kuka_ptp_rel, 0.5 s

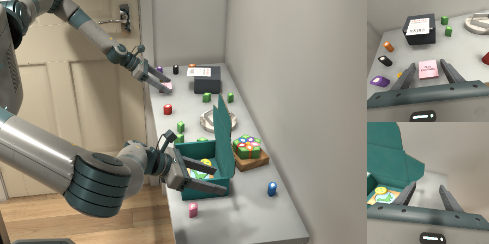R joints 87 37 -123 119 1 -65 -71, 688 -136 924, 84 19 -50, 22 -98 0, 76. L joints 6 83 -48 98 -21 -14 -74, 555 621 800, 79 1 -61, 1 -100 0, 82. Torso joints 745. Base. Camera 561 -1092 1777, 3 83 -56, 100 -4 0

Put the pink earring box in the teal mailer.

L: PTP_REL {A1 0.46, A2 0.06, A3 -0.38, A4 0.02, A5 0.61, A6 0.08, A7 -0.48}
L: GRIP(48.1)
